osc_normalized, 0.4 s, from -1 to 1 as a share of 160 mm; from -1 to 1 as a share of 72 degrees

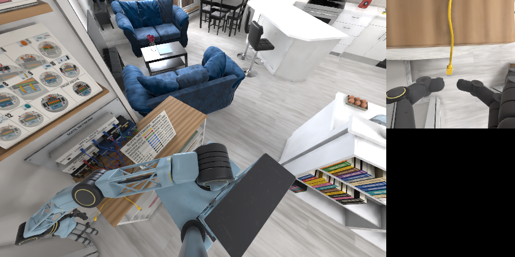R 414 727 825, -12 -30 -95, -98 -11 16, 22, tips 0 -24 158, 30 119 162, 0 22 160, -30 122 159. Base. Camera -7 159 1885, 41 -35 -84, -65 -76 0

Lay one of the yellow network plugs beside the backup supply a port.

[0.000, 0.000, 0.000, 0.000, 0.000, 0.000, 0.71, 0.000, 0.000, 0.000, 0.000, 0.000, 0.000, 0.000, 0.000, 0.000, 0.000, 0.000, 0.000, 0.000, 0.000, 0.000]
